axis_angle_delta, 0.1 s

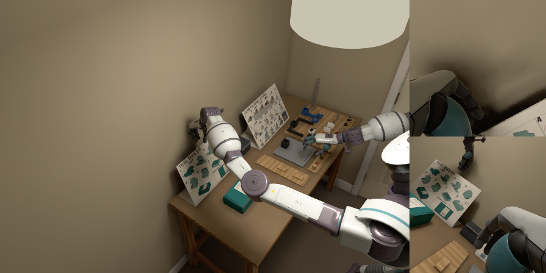R 573 -312 184, 39 15 -91, 85 33 42, 60, tips 21 18 153, 30 98 155, 5 98 154. L 1028 141 325, -7 -2 -100, -99 -14 7, 28, tips 21 -34 154, 29 -83 154, 6 -82 154. Base. Camera 35 973 1493, 56 -49 -66, -71 -70 -8

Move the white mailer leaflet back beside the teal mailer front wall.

right position: 0.0 0.0 0.0; gripper: 6.0; thumb: 0.0 0.0 0.0; index: 0.0 0.0 0.0
left position: 0.3 0.1 -3.2; rotation: 0.14 0.99 0.10 0.1; gripper: 2.8; thumb: 0.0 0.0 0.0
